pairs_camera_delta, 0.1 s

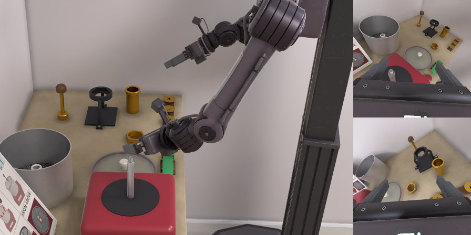R -17 -183 1971, -86 46 21, 17 -13 98, 110. L -81 58 1524, -51 8 86, 78 -38 50, 110. Base. Camera 1141, 5 -85 -53

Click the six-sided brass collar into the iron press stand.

R: position x=+1 y=+0 z=+0 rotation rx=+0.0 ry=-0.1 rz=+0.1 | L: position x=+1 y=+0 z=+0 rotation rx=+0.0 ry=-0.1 rz=+0.1 | base forward=+48 left=+30 turn_left=+2.4
